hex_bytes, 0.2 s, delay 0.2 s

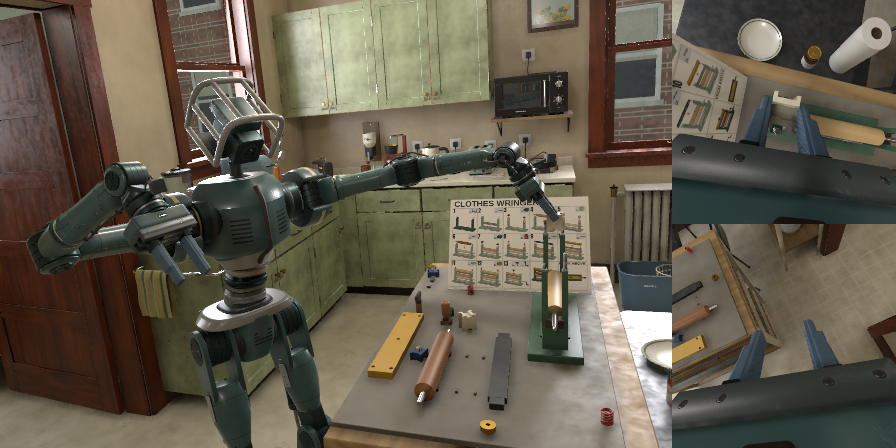R -276 267 876, 53 76 -37, -58 0 -82, 45. L 562 375 1439, 53 82 -20, -36 0 -93, 29. Base. Camera 655, -2 23 97, 100 10 0

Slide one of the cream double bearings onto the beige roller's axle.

8008008008008008009667E5800829800800800C1A800800800
